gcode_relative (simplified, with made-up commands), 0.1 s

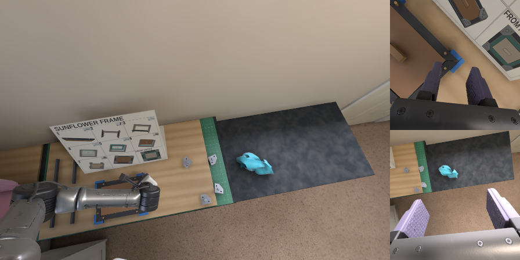R 277 -401 674, 52 12 -85, 34 -94 8, 94. L 255 266 103, 34 52 -78, 84 -55 0, 42. Base. Head 10 68. Camera 216 10 933, 36 6 -93, 17 -99 0

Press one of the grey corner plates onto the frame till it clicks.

T2 G91 G1 X15.2 Y-19.6 Z-0.5 A0.1 B-0.2 C-9.0 S41.9
